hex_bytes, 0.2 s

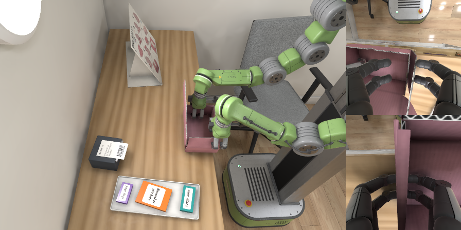R 163 977 777, -4 100 0, 4 0 -100, 6, tips 19 -12 130, 18 10 129, -18 9 130, -18 -13 130. L 227 871 568, 2 99 15, 6 15 -99, 45, tips 18 31 130, 18 -31 131, -18 -31 131, -18 30 130. Base. Camera 976, 4 79 62, 100 -5 0

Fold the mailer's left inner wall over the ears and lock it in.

800800800800800800FAB8008008008008008008008008008008008007AA9E67529298107F7A3A800800800800800800800800800800800800800800800
